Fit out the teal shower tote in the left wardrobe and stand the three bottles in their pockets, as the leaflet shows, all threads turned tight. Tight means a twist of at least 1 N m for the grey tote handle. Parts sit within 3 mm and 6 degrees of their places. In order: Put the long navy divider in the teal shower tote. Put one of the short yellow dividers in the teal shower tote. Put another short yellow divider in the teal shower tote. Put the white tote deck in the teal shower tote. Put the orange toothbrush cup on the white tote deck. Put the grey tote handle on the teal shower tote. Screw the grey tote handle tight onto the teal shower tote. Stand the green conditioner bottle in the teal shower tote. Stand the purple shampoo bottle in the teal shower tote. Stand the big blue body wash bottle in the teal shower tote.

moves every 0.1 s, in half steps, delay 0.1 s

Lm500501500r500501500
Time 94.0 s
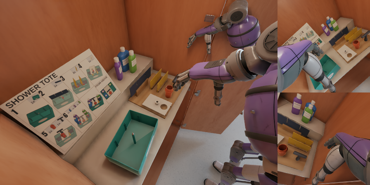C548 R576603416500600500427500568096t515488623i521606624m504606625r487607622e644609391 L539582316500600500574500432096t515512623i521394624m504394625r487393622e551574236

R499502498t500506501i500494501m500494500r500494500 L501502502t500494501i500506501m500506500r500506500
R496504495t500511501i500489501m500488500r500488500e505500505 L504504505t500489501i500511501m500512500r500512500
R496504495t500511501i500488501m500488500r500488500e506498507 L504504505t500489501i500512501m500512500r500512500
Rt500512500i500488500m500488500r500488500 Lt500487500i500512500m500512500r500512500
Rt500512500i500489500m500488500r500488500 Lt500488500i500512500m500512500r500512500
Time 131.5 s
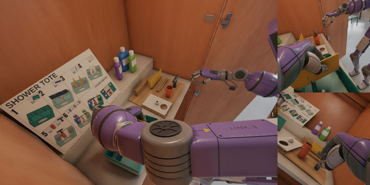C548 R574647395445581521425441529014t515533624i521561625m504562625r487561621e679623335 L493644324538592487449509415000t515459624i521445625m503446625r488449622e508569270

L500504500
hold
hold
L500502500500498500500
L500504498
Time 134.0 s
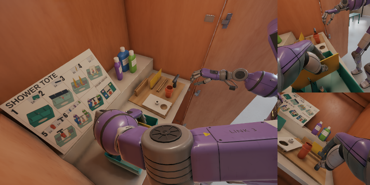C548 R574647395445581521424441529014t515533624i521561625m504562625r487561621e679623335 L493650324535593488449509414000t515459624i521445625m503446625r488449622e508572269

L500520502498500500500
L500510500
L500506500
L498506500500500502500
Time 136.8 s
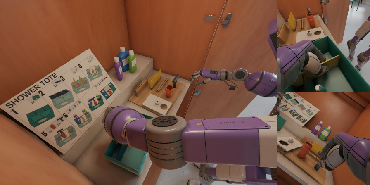C548 R574647395445581521424441529014t515533624i521561625m504562625r487561621e679623335 L493663324527591468449486415003t514462624i521445624m504444625r487447622e510578279

Li500494501r500492500
Li500497501
hold
L500496500t501500500
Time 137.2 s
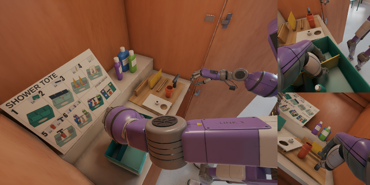C548 R574647395445581521425441529014t515533624i521561625m504562625r487561621e679623335 L493663324527591468449486415014t514468624i521439625m504439625r487439622e510578279

L500474500
L498448500
L498422500
L500410500
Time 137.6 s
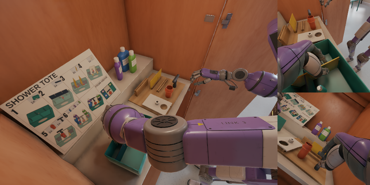C548 R574647395445581521425441529014t515533624i521561625m504562625r487561621e679623335 L493656324527591468449485415013t515468624i521439625m504439625r487438622e508571275

L500416500
L502440500
L502468500
hold
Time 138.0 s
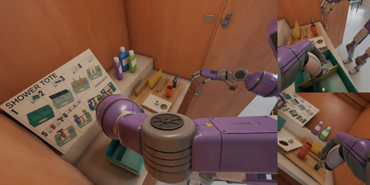C548 R574647395445581521425441529014t515533624i521561625m504562625r487561621e679623335 L493642324527591468449485415013t515468624i521439625m504439625r487438622e507564271

hold
hold
hold
Le501522490
Le503538482
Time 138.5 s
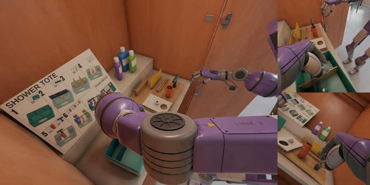C548 R574647395445581521425441529014t515533624i521561625m504562625r487561621e679623335 L493641324527591468449486415013t515468624i521439625m504439625r487438622e507563271

Le505544480
Le505542486
Le505542488
Le507542490
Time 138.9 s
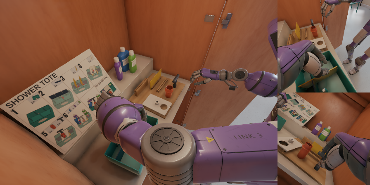C548 R574647395445581521425441529014t515533624i521561625m504562625r487561621e679623335 L493641324527591468449486415013t515468624i521439625m504439625r487438622e508571267

L500500500e508544494
Le510544495
Le512544499
Le512542503
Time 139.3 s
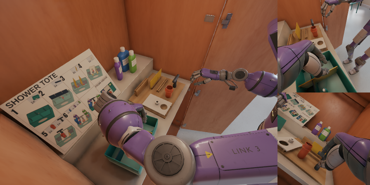C548 R574647395445581521424441529014t515533624i521561625m504562625r487561621e679623335 L493641324527591468450486415013t515468624i521439625m504439625r487438622e510582265

Le512542505
Le515544509
Le515542511
Le517542515
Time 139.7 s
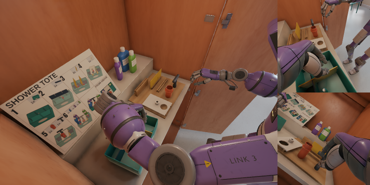C548 R574647395445581521424441529014t515533624i521561625m504562625r487561621e679623335 L493641324527591468450486415013t515468624i521439625m504439625r487438622e512589266

Le517542519
Le519538523
Le520538527
Le520534529
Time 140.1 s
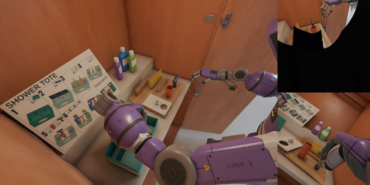C548 R574647395445581521425441529014t515533624i521561625m504562625r487561621e679623335 L493641324528591469450486415013t515468624i521439625m504439625r487438622e516597270

Le518530527
hold
hold
hold
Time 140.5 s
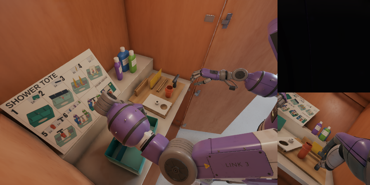C548 R574647395445581521424441529014t515533624i521561625m504562625r487561621e679623335 L493641324528591469450486415013t515468624i521439625m504439625r487438622e520603274

L524502493506490504500t500503500i500497500m500497500r500497500
L549504483514480507500t500506500i500493500m500493500r500494500
L573506474521474511500m500494500
L579504473525472511500
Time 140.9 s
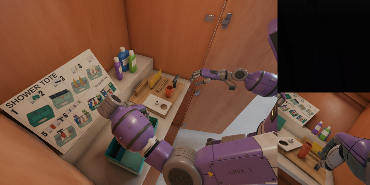C548 R574647395445581521424441529014t515533624i521561625m504562625r487561621e679623335 L499641323526594476458489410021t515471624i521435625m504435625r487435622e526611262

L583506475525470511500
L579506477525470509500
L577506478525472509500
L571506480525472509500
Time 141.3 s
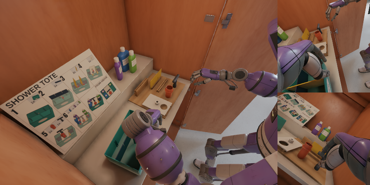C548 R574647395445581521425441529014t515533624i521561625m504562625r487561621e679623336 L513642319522598496475501403026t515473624i521432625m504433625r487433622e539618245

L567508484525472511500
L565508484525472511500
L565508486525472511500
L563508488525472511500
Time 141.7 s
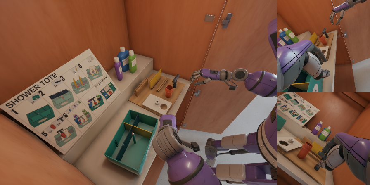C548 R574647395445581521425441529014t515533624i521561625m504562625r487561621e679623336 L527644316513598517494517402026t515473624i521432625m504433625r487433622e560622230

L560508491523472511500
L556508491523470511500
L550510493523472511500
L550510495525472511500
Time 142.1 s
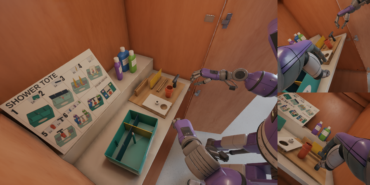C548 R574647395445581521425441529014t515533624i521561625m504562625r487561621e679623335 L540645314498593536515536408026t515473624i521432625m504433625r487433622e596622223

L550510497525472511500
L548508499523472511500
L540508500521474509500
L534508498519478509500
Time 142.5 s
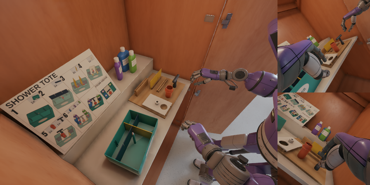C548 R574647395445581521425441529014t515533624i521561625m504562625r487561621e679623335 L549646314483585550528553420026t515473624i521432625m504433625r487433622e622613226

L520506499510486505500
hold
hold
L500500500
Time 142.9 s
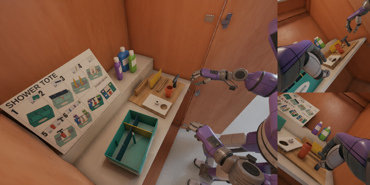C548 R574647395445581521425441529014t515533624i521561625m504562625r487561621e679623335 L553647314476581553533559426026t515473624i521432625m504433625r487433622e628610226

hold
hold
hold
B502504500
B505512500
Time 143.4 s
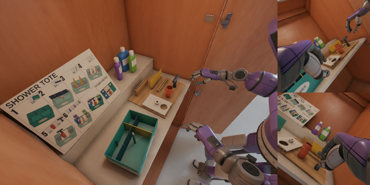C548 R574647395445581521425441529014t515533624i521561625m504562625r487561621e679623335 L553647314476581553533559426026t515473624i521432625m504433625r487433622e627610226

B508520500
B511526499
B514531499
B515534499
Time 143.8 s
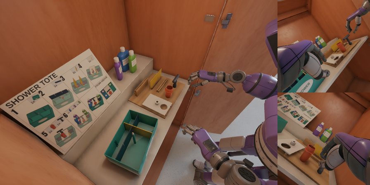C548 R567647389445581521425441529014t515533624i521561625m504562625r487561621e670623329 L545647309476581553533559426026t515473624i521432625m504433625r487433622e618610219

B514532499
B513530499
B511525500
B508518500
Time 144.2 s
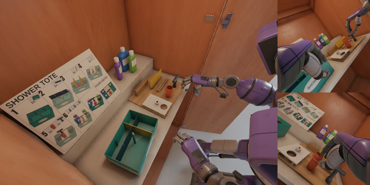C548 R556647381445581521425441529014t515533624i521561625m504562625r487561621e659623321 L534647300476581554533559426026t515473624i521432625m504433625r487433622e607610211

B504509500
hold
hold
hold
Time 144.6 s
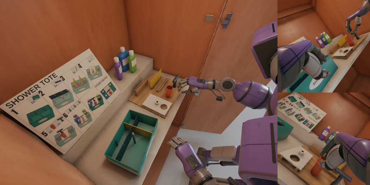C548 R553647379445581521425441529014t515533624i521561625m504562625r487561621e657623319 L530647298476581554533559426026t515473624i521432625m504433625r487433622e605610210

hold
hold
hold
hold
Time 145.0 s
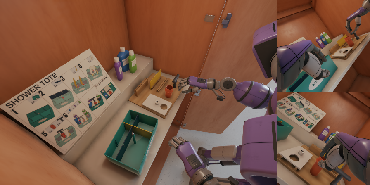C548 R553647379445581521425441529014t515533624i521561625m504562625r487561621e657623319 L531647298476581553533559426026t515473624i521432625m504433625r487433622e605610210

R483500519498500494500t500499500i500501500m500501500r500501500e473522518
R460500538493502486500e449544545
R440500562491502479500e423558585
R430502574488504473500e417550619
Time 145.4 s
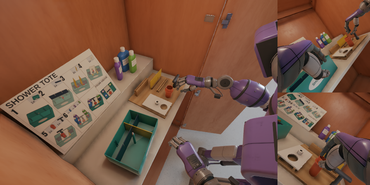C548 R549647382448583520422445530015t515532624i521562625m504562625r487562621e652627323 L531647298476581554533559426026t515473624i521432625m504433625r487433622e605610210

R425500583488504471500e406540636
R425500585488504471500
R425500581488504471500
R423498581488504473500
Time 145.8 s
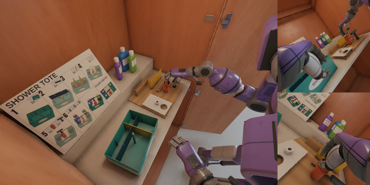C548 R533649401469594512413467537016t515532624i521562625m504563625r487562621e627636354 L531647298476581553533558426026t515473624i521432625m504433625r487433622e605610210

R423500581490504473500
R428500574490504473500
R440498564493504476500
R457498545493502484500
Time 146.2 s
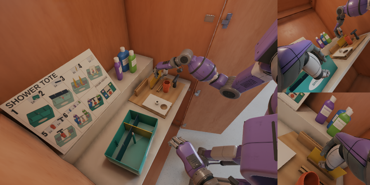C548 R519649417489599505410488542016t515532624i521562625m504563625r487562621e604630372 L531647298476581553533559426026t515473624i521432625m504433625r487433622e605610210

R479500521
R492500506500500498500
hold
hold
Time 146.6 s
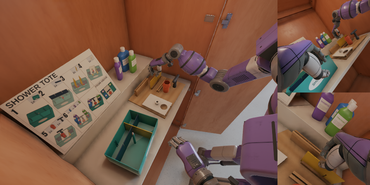C548 R515649421494600503410494542016t515532624i521562625m504563625r487562621e600628375 L531647298476581553533559426026t515473624i521432625m504433625r487433622e605610210

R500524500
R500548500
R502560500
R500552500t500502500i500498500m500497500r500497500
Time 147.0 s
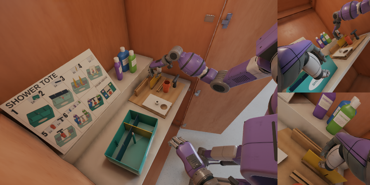C548 R515655421494600503410493542016t515532624i521562625m504563625r487562621e602629373 L531647298476581553533559426026t515473624i521432625m504433625r487433622e605610210

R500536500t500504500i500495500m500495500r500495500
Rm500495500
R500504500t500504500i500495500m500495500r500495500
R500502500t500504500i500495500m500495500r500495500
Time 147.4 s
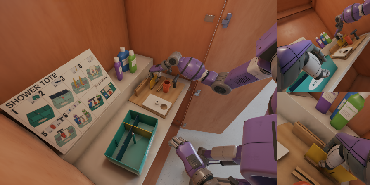C548 R515661421494600503410493542008t515535624i521558625m504558625r487558621e602630372 L531647298476581553533559426026t515473624i521432625m504433625r487433622e605610210

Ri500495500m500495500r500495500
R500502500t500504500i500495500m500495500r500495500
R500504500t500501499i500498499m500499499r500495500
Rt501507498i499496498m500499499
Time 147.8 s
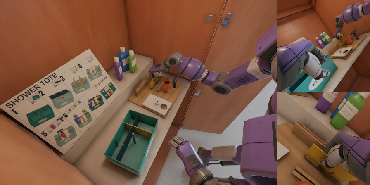C548 R515661421494600503410493542000t515538625i521554626m504552626r487552622e602630372 L531647298476581553533559426026t515473624i521432625m504433625r487433622e605610210

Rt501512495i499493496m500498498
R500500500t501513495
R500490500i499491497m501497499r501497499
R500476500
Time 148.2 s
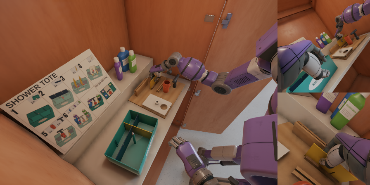C548 R515662421494600503410493542000t515540623i521554625m504552625r487550622e602630372 L531647298476581553533559426026t515473624i521432625m504433625r487433622e605610210

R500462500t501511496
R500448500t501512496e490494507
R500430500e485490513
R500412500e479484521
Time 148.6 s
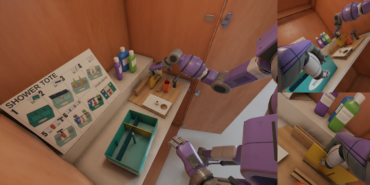C548 R515653421494600503410493542000t515539624i520553625m505552625r488548622e600629374 L531647298476581553533559426026t515473624i521432625m504433625r487433622e605610210

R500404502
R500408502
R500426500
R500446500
